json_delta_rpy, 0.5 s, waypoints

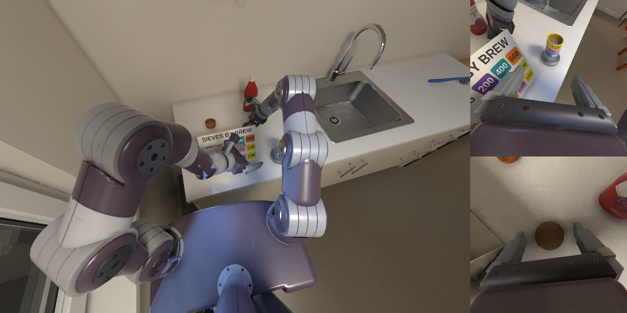R 590 -209 32, 28 40 -87, 83 -56 1, 94. L 320 -142 172, 33 -76 -56, -91 -41 2, 94. Camera 9 -15 736, 49 -10 -87, -21 -98 0

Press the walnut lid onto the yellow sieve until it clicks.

{"right": {"position": {"x": 1.8, "y": 3.1, "z": -6.2}, "rotation": {"roll": 0.3, "pitch": -0.2, "yaw": 0.0}}, "left": {"position": {"x": -0.4, "y": -0.3, "z": 0.0}}}
